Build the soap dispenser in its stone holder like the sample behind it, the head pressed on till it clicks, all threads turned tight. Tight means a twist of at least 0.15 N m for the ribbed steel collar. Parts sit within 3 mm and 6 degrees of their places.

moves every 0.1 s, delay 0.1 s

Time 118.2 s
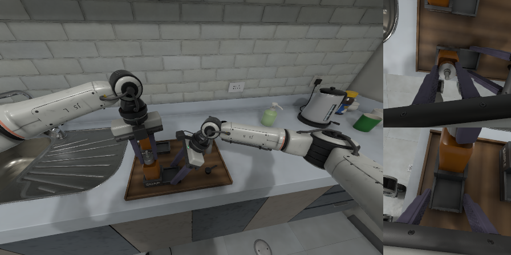C537 R478619330446584491484500599071e585560309 L460592327500600500591500542036e402536280

L500500500500512500500
L500500500500532500494
L500500500500546500500
L500500500500551500500
L500500500500552500500
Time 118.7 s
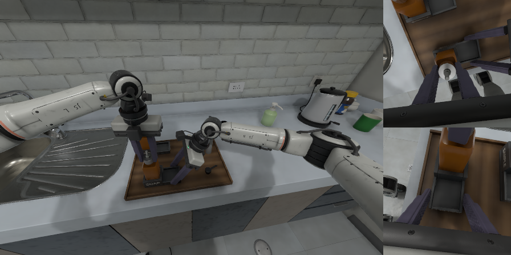C537 R478619330446584491484500599071e585560309 L460592327500600500598500482036e402536280

L500500500500551500500
L500500500500551500500
L499500500500551500500
L499500500500551500500
L499500500500552500500
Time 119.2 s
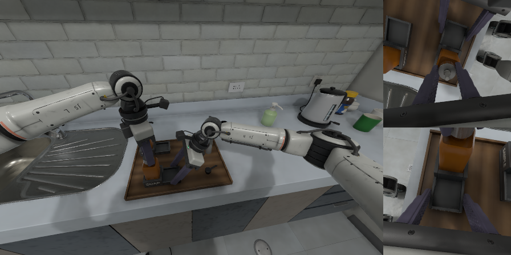C537 R478619330446584491484500599071e585560309 L460592327500600500540500408036e402537280

L499501500501552501500
L500501501501551501500
L500501501500551500500
L500501501500551500500
L499501500501551500500
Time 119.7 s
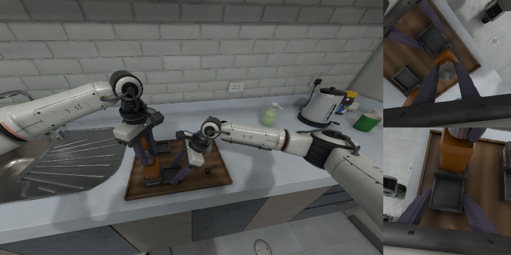C537 R478619330446584491484500599071e585560309 L460593327500600500445500416036e403537280

L499501500501552500500
L500501501500552500500
L500501501500551500500
L500501500500551500500
L500501500501551500500
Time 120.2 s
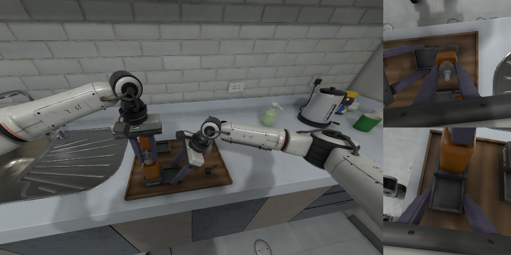C537 R478619330446584491484500599071e585560309 L460593327500600500400500499036e402537280

L500501500501551500500
L500501501500552500500
L500501501500540500500
L500501500501519500500
hold
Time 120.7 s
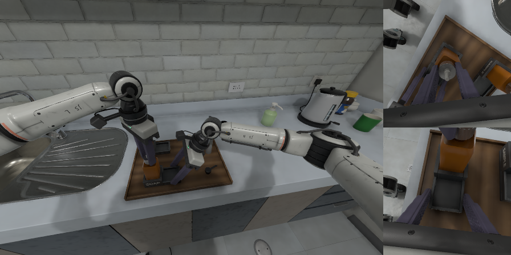C537 R478619330446584491484500599071e585560309 L460593327500600500427500568036e402538280

hold
hold
L500500501500500500513
hold
hold
hold
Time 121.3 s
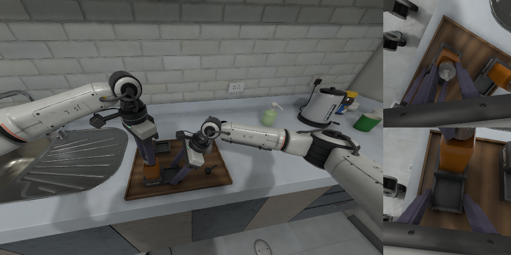C537 R478619330446584491484500599071e585560308 L460593327500600500427500568049e402538280

L500500499500488500500
L500500500500467500500
L500500500500453500500
L500500500500450500500
L500500500500449500500
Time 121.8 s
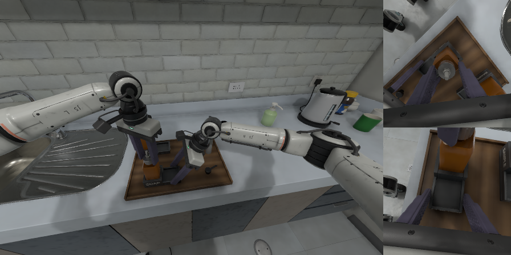C537 R478619330446584491484500599071e585560309 L460593327500600500403500522049e402538280

L500500500500449500500
L500500500500449500500e499496499
L500500500500449500500
L500500500499449500500
L500500500500449499500
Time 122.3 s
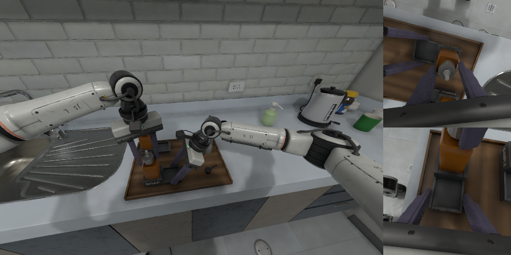C537 R478618330446584491484500599071e585559309 L460592327500600500427500432049e403536280

L500500500500449500500
L500500500500449500500
L500500500500449500500
L500500500500449500500
L500500500500449500500
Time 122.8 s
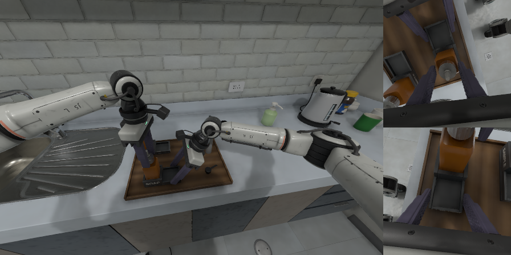C537 R478618330446584491484500599071e585559309 L460592327500600500516500401049e403536280

L500500500500449500500
L500500500500449500500
L500500500500449500500
L500500500500449500500
L500500500500448500500
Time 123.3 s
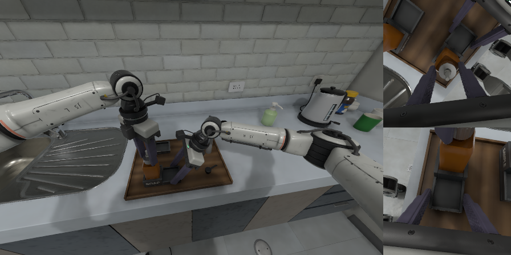C537 R478618330446584491484500599071e585559309 L460592327500600500591500458049e403536280

L500500499500448500500
L500500499500449500500
L500500500500461500500
L500500500500482500500
hold
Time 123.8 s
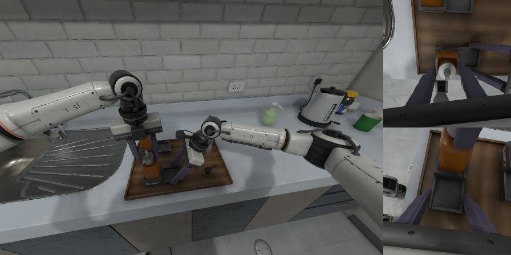C537 R478618330446584491484500599071e585559309 L460592327500600500592500540049e402536280

L500500500500500500500
hold
L500500500500500500480
hold
hold
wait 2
